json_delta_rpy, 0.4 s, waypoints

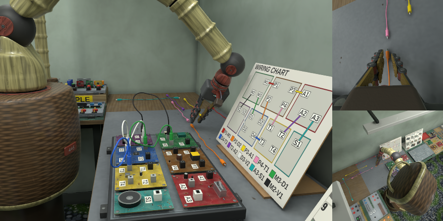R 556 352 848, -46 36 -81, 86 40 -31, 21. Base. Camera 711 -701 1160, -25 93 -26, 96 26 1

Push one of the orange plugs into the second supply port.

{"arm": {"position": {"x": -13.0, "y": 8.8, "z": -21.3}, "rotation": {"roll": -0.6, "pitch": -1.1, "yaw": 0.1}}}
